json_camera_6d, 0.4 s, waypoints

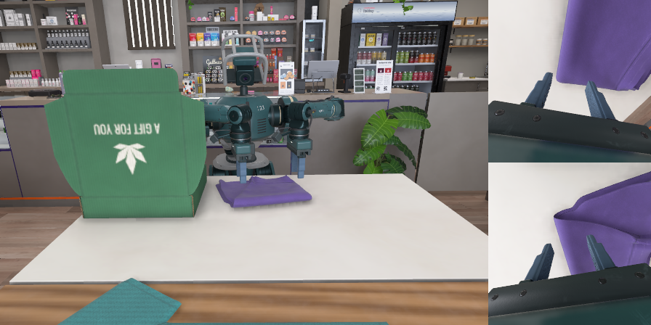R -9 46 1067, 2 95 31, -18 -30 94, 55. L 184 31 1097, 2 95 31, -18 -30 94, 55. Base. Camera 472, -2 -95 -30
{"right": {"position": [-0.009, 0.046, 1.067], "rotation": [-0.983, 0.075, -0.166, -0.181, -0.301, 0.936], "gripper": 0.055}, "left": {"position": [0.184, 0.031, 1.097], "rotation": [-0.984, 0.077, -0.161, -0.177, -0.302, 0.937], "gripper": 0.055}, "base": [0.000, 0.000, 0.000]}

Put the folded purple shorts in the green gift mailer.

{"right": {"position": [0.001, 0.131, 1.087], "rotation": [-0.982, 0.076, -0.174, -0.189, -0.444, 0.876], "gripper": 0.055}, "left": {"position": [0.193, 0.116, 1.122], "rotation": [-0.983, 0.080, -0.168, -0.186, -0.440, 0.879], "gripper": 0.055}, "base": [0.000, 0.000, 0.000]}
